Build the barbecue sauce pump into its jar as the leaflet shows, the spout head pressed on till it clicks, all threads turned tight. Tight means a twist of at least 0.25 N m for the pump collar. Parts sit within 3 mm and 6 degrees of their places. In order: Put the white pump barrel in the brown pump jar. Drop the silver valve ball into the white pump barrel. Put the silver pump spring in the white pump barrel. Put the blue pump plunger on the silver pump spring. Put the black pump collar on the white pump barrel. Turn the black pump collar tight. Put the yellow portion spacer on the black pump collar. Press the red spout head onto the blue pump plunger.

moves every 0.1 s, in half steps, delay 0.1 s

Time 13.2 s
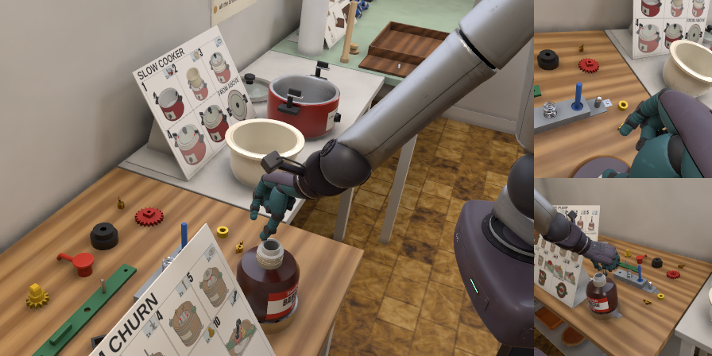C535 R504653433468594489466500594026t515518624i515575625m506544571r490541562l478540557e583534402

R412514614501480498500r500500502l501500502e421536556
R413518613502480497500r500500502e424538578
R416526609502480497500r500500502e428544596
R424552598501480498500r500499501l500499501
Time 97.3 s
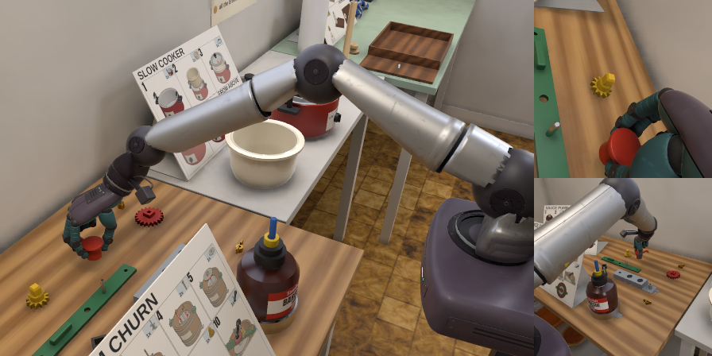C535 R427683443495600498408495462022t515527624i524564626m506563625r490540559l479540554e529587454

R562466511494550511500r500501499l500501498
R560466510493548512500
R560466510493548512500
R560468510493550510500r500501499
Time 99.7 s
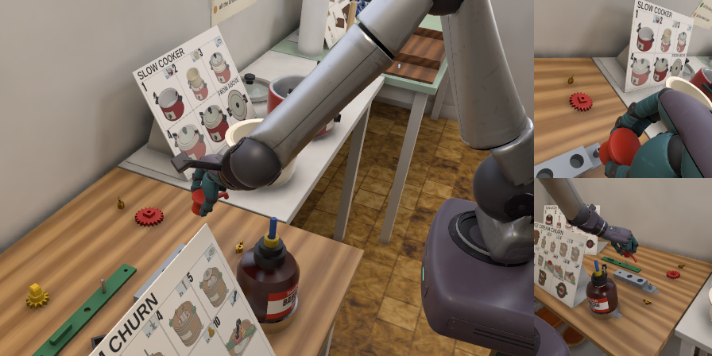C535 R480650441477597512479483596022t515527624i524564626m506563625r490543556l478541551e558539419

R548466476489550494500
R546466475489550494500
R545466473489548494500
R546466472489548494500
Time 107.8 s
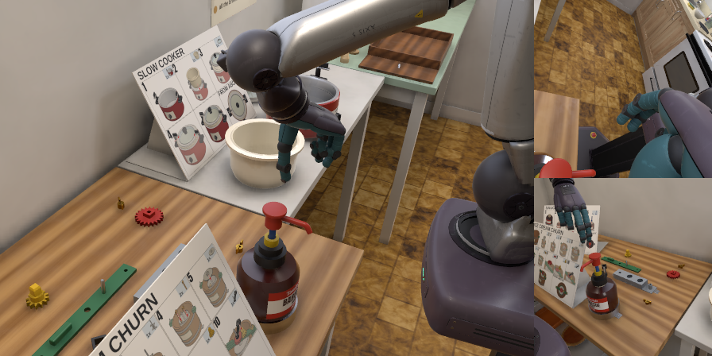C535 R522615422504600501578496563064t515507624i524586625m506586625r490540567l479540559e579530417

done
